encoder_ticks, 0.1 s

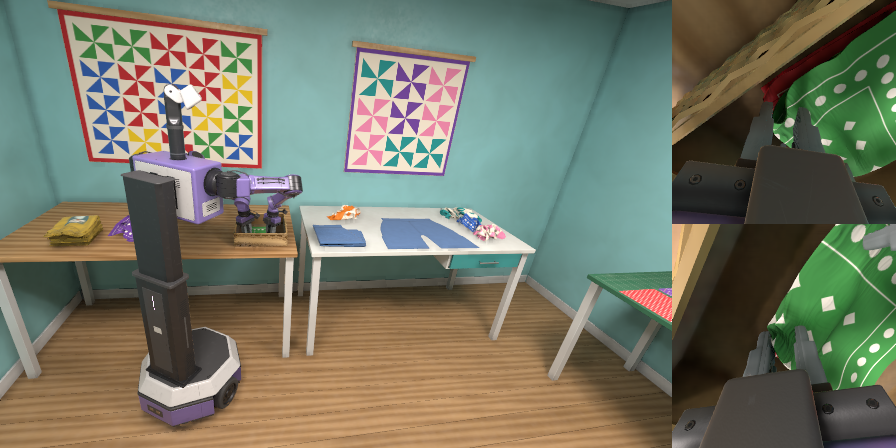R joints 89 43 58 95 75 61 47, 487 -194 38, 0 12 -99, 22 97 12, 24. L joints 89 -3 57 86 66 63 -27, 418 -85 40, 11 -6 -99, 97 -21 12, 24. Torso joints 833. Base. Camera -1016 -1116 881, 87 30 -39, 36 -93 9
3060,2541,2704,3134,2899,2737,2581,24,3060,2018,2698,3027,2803,2769,1745,24,833,0,0,2048

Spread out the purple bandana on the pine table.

3063,2542,2704,3137,2899,2739,2580,24,3063,2019,2700,3029,2804,2771,1744,24,833,0,0,2048
